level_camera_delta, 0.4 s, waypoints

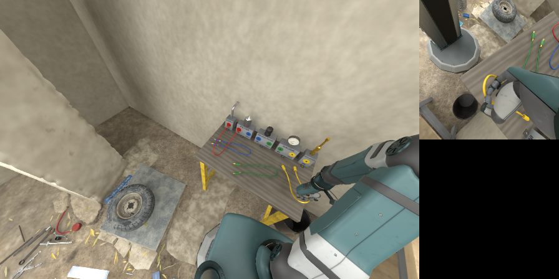R 507 752 196, 54 80 -26, -74 60 32, 0, tips 18 37 106, 20 52 109, 7 44 65. Base. Camera 856, 0 79 61, 100 0 0

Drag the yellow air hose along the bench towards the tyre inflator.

R498570476495502506500t500505498i501494495m500500500 B500500500
